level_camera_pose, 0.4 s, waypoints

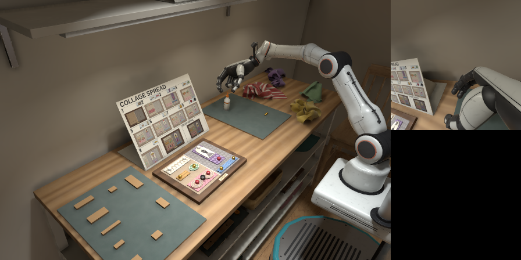R 182 626 1371, -35 61 -72, -79 23 58, 56, tips 22 28 177, 33 105 178, 9 106 178, -14 57 93, -31 55 85. Base. Camera 790, 1 54 84, 100 -3 0
R546657593465561428421523558056t500500500i500500500m500500500r500500500l500500500 B500500500

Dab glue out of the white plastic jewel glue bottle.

R550662609444553436425501566056t500501500
